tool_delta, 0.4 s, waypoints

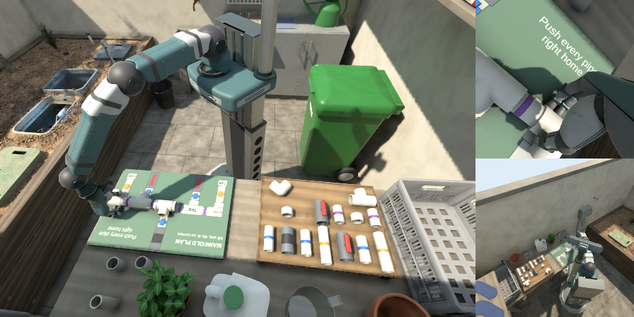R -516 806 405, 8 80 60, -10 60 -79, 35, tips 15 21 125, 24 71 125, 6 72 125. Base. Camera 1732, -2 79 61, 100 2 0

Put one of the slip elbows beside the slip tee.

R511499500500499499485t501514497i499493499m500494498 B500500500
